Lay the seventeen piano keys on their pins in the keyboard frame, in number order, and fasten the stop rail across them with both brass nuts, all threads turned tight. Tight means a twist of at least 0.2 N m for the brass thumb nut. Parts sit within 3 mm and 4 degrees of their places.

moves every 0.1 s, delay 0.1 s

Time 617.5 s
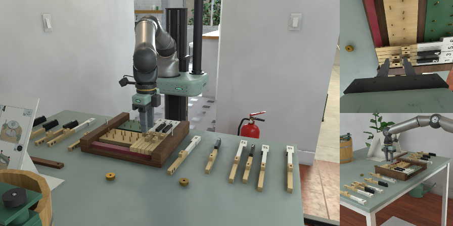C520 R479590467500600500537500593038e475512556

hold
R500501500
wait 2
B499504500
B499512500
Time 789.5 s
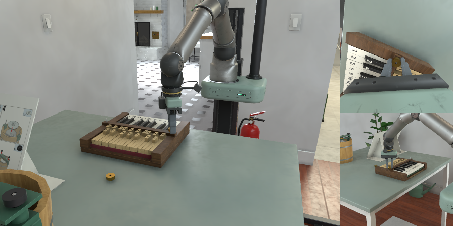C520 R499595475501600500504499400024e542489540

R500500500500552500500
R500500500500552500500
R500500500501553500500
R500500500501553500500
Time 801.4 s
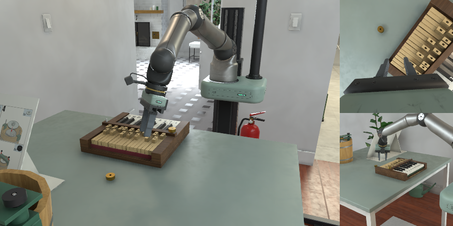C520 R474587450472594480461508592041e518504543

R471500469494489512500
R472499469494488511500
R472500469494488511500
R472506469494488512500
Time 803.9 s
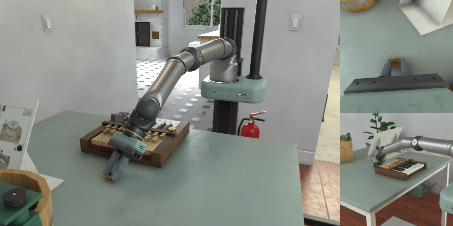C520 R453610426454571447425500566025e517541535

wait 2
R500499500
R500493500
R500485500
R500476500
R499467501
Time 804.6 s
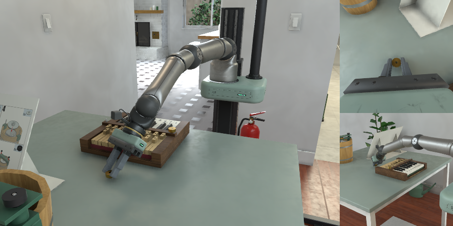C520 R453606426453571447425500566024e517538535

R498459509500500500500
R496458519500501500500
R492470534500505500500
R489486546500510500500
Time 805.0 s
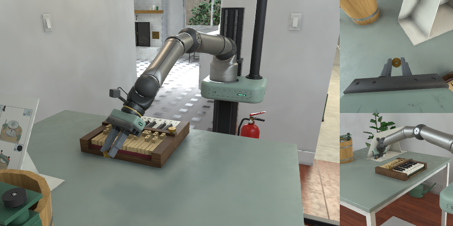C520 R451590430453570447425500567024e516520539

R486495553500513500500
R486498554501514500500
R486500555501514500500
R486500554501514500500
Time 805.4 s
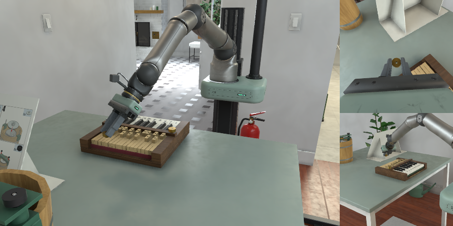C520 R446586452444570456438500579024e521499544

R487500554500514500500
R487501554500514500500
R487500554501513500500
R487501552501512500500
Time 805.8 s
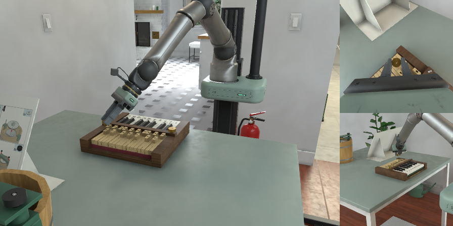C520 R439586480436570470458501591024e532489545

R490502544500508500500
R492503534500504500500
R495506522
R497508511
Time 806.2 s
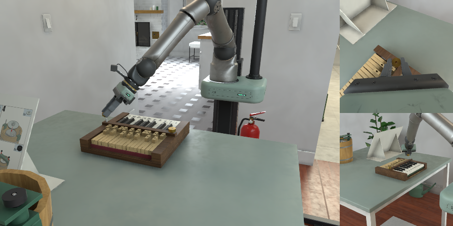C520 R435586497433570477468501595024e535487544

R499506504
hold
hold
hold
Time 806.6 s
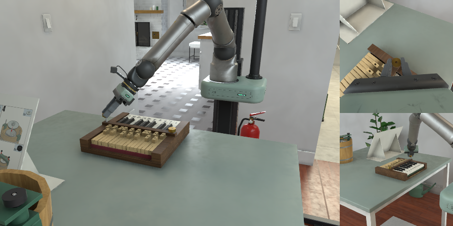C520 R434589500433571477468501595024e536489542

hold
R501501499501500500500
R501503499
R500504500
R500504500
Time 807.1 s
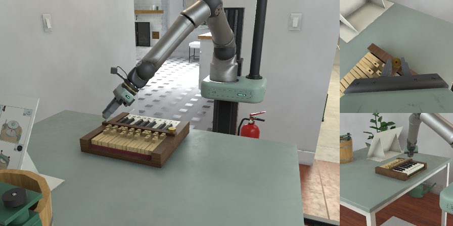C520 R435590499433571478468500595024e536489542

R500504500
R500505500
R500506500
R500504500
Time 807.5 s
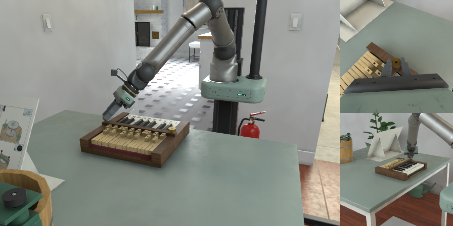C520 R435592499433571478468500595024e537491541

hold
R500500499
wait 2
R500501499500500500512
hold
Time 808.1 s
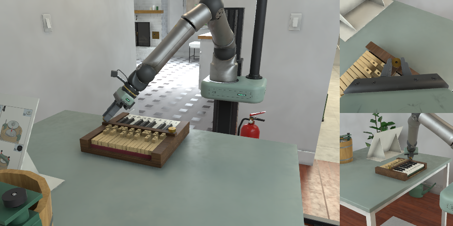C520 R435592500433571478468500595024e537492540

hold
hold
R500503502501500498500
R501503501502500493500
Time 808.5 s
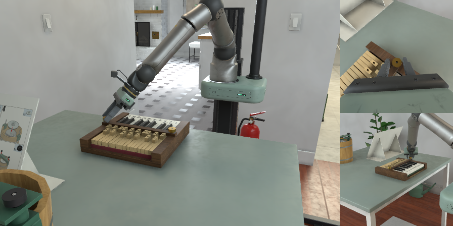C520 R435593499433571478468500595036e537492540

R500500501503501490500
R499497500504500489500
R501499498504500486500
R500500500505500484500
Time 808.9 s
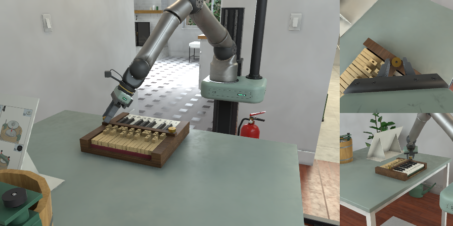C520 R435593499445582482469499595036e518486556

R500501501505500483500
R501502500505501483500
R501501500505501484500
R502502500505500484500
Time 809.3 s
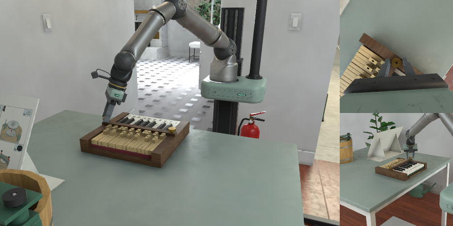C520 R435593500467594490470499595036e502492568

R502502500505500483500
R501502500505501483500
R501501500505501484500
R501501501504500488500
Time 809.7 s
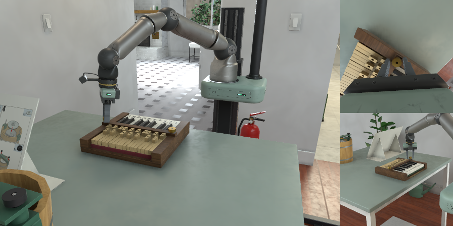C520 R436594500492600498470500595036e494504569

hold
R500500500500500499500
hold
hold
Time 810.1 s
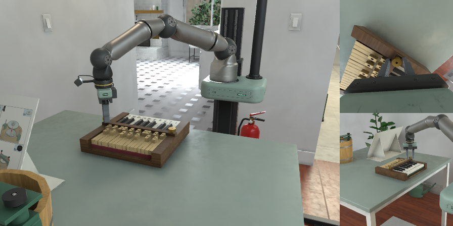C520 R436594500500600500470500595036e492511567

hold
R500500500500500500477
hold
hold
hold
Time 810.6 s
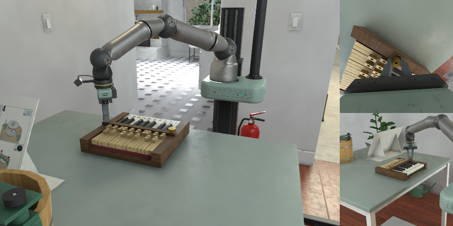C520 R436594500500600500470500595024e492511567

R500500499500504500500
R500500499500523500500
R500500499500542500500
R500500499500551500500
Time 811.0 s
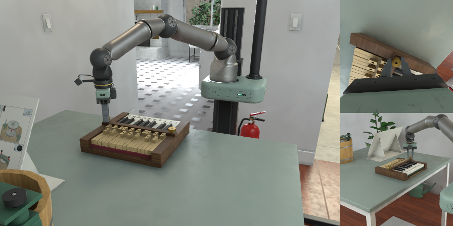C520 R436594500500600500494500600024e492511566

R500500499500553500500
R500500499500553500500
R500500499500553500500
R500500499500553500500
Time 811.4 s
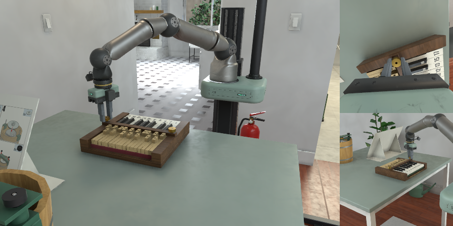C520 R436594500500600500568500573024e495510563

R500500499500553500500
R500500499500553500500e504499496
R500500499500553500500
R500500499500553500500
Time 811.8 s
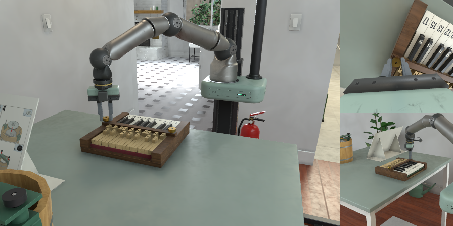C520 R436594500500600500600500501024e497509561

R500500499500553500500
R500500499500553500500
R500500499500553500500
R500500499500553500500
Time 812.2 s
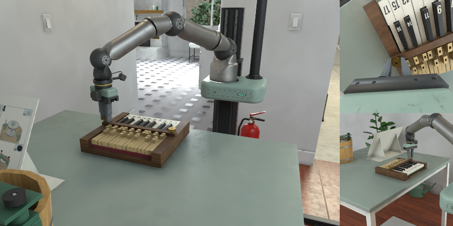C520 R436594500500600500569500428024e500508558

R500500499500552500500
R500500499500553500500
R500500499500553500500
R500500499500553500500
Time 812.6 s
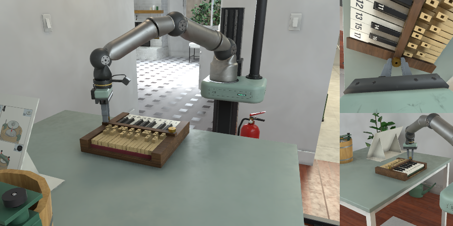C520 R436594500500600500495500400024e502508555

R500500499500553500500
R500500499500553500500
R500500499500553500500
R500500499500553500500
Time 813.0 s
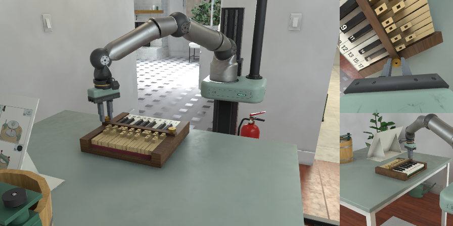C520 R436594500500600500424500435024e505509552

R500500499500552500500
R500500500500552500500
R500500500500551500500
R500500499500543500500
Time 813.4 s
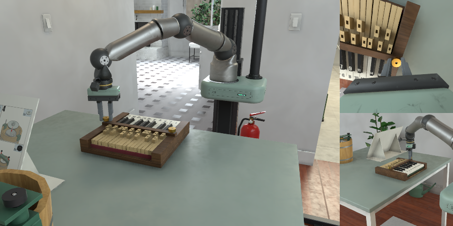C520 R436594500500600500401500511024e508510549

R500500499500533500512
R500500499500519500500
hold
hold
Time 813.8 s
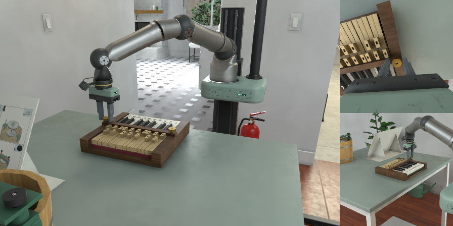C520 R436594500500600500413500550036e509511547

hold
hold
R500500501500477500500
R500500501500455500500
R500500500500448500500
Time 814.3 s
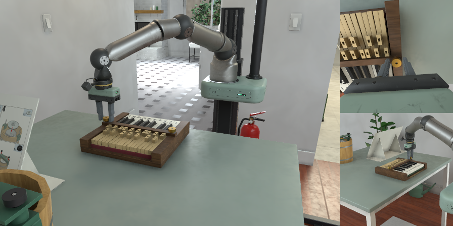C520 R436594500500600500404500527036e509510547

R500501500500447500500
R500500500500447500500
R500500500500447500500
R500500500500447500500
